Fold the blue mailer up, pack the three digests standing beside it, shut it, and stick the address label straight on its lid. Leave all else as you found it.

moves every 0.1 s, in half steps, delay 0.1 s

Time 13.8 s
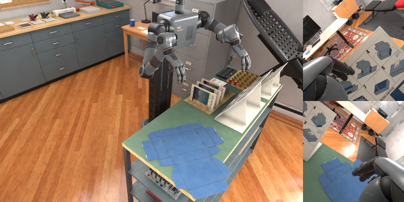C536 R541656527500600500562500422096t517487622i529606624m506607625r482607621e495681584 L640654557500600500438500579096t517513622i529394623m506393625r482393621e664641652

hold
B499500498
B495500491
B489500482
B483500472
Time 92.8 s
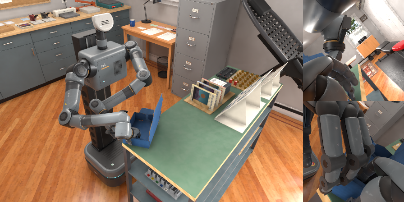C536 R476727460502600502533498594003t517539622i524557624m506560623r486562619e392694470 L456719462540584464439554558045t517484623i526422625m506422624r484415620e493673547

Lr501513501
Lr501514501
Lr501516501
Lr502517500
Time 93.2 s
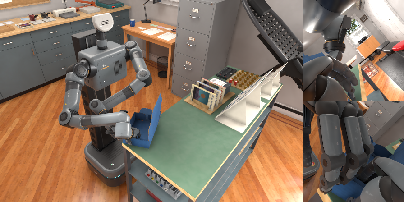C536 R476727460502600502533498594003t517540621i524558624m506560623r486563620e392694470 L456719462541584464439554558045t517484623i526422625m506422624r484415621e493673546

Lr502518500
Rt504526487i499482492m500493497r500498500 Lr502519499
R500518500t502512495i499492497m500497499r500499500 L509528492r502520499
R500514500500500500500t500499500i500501500m500501500r500501500 L509534492r502520498
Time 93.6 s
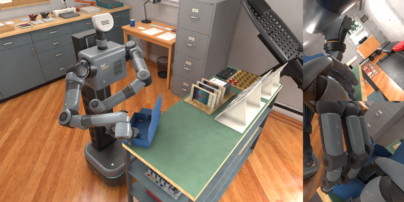C536 R476727460502600501533498594004t517539621i525558624m506560623r486563620e392694470 L457718462541584464439554558045t517484623i526422625m506422624r484417621e493673546

R501510498 Lr502521498
R501504498t500499500i500502500m500502500r500502500 Lr502521498
R505498497t500499500i500502500m500503500r500503500 Lr502522498
R506496500t501498500i500504500m500504500r500504500 L508534496r502523497
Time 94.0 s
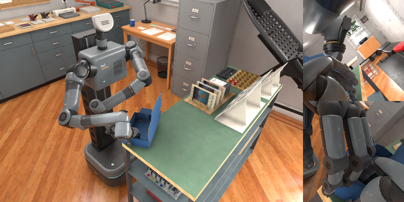C536 R476727461502600501533498594010t516535622i525560624m506562623r486565620e392694470 L457718462541584464440555558045t517484623i526422625m506422624r484418621e493673546

R507496498t501488501i501511500m500510501r499510501
R508496496t501480501i501515500m500515501r499515501 Lr502524497
R511488493t501474500i502519500m500518501r498518501 L506516496r502525497e511500504
R515478492t500481500i502516500m500517500r499515501e508482488 L505492497r502526496e515472499
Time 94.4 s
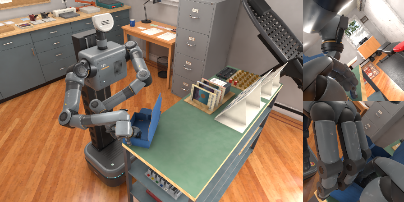C536 R477724461502600501533498594042t517517623i526575624m506577624r485579621e393694469 L457718462541584464439554558045t517484623i526422625m506422624r484420622e493672546

R518462491t500490500i501511500m500509500r499510500e507464479 L502472501e516454495
R515448494r500503500e511462480 L494456511e515448494
R516444501r500499500 L504452539506506508500r500501500e543454510
R523452508499500502500e523472487 L522462573509514510500r499487503e583466536
